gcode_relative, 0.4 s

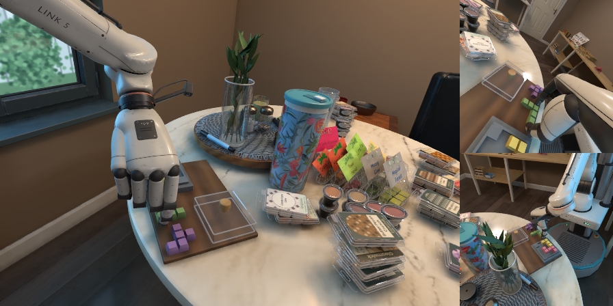R 516 -77 33, 0 0 -100, -41 -91 0, 30, tips 21 31 176, 21 101 178, 9 62 100, -14 57 90, -30 56 81. Camera 268 -424 401, 70 53 -49, 65 -75 11

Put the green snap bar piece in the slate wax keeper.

G91 G1 X-0.1 Y-0.3 Z5.8 A0.0 B0.0 C0.0 S14.5
M100 (thumb) 0.2 2.4 0.1
M100 (index) 0.8 -1.4 -0.2
M100 (middle) 0.1 0.1 -6.4
M100 (ring) 0.2 0.9 -6.2
M100 (little) -0.2 2.0 -5.0
